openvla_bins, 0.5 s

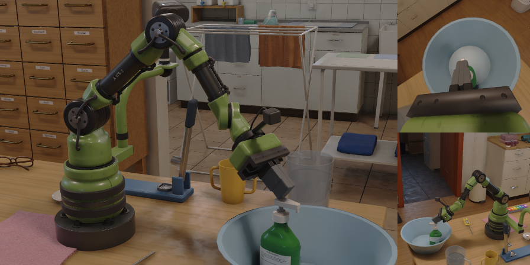R 153 100 1000, 54 74 -40, -75 20 -64, 0. Camera 564, -2 -96 -28

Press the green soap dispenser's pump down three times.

128 123 127 128 128 128 0
